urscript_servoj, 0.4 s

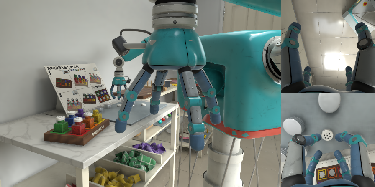R joints 50 113 -81 97 111 -59 5, 291 -643 71, 0 1 -100, 97 -25 0, 43, tips 0 -28 123, 28 0 123, 0 28 123, -28 0 123. L joints 58 79 -29 113 -80 111 -41, 393 372 240, 0 0 -100, 0 -100 0, 126, tips 0 73 123, 73 0 123, 0 -73 123, -73 0 123. Torso joints 405. Base. Camera 515 646 335, -27 -95 -18, -96 27 1
servoj([0.8779, 1.9742, -1.4100, 1.6909, 1.9376, -1.0219, 0.0919]) # right
rq_move(167) # right
set_thumb([0.000, -0.028, 0.123]) # right
set_index([0.028, 0.000, 0.123]) # right
set_middle([0.000, 0.028, 0.123]) # right
set_ring([-0.028, 0.000, 0.123]) # right
servoj([1.0205, 1.3765, -0.5069, 1.9741, -1.3936, 1.9434, -0.7152]) # left
rq_move(0) # left
set_thumb([0.000, 0.073, 0.123]) # left
set_index([0.073, 0.000, 0.123]) # left
set_middle([0.000, -0.073, 0.123]) # left
set_ring([-0.073, 0.000, 0.123]) # left
set_torso([0.405])
set_base([0.000, 0.000, 0.0000])

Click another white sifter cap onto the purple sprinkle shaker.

servoj([0.8173, 1.9013, -1.4519, 1.6630, 1.9161, -0.9135, 0.0999]) # right
set_base([0.000, 0.000, -0.0002])
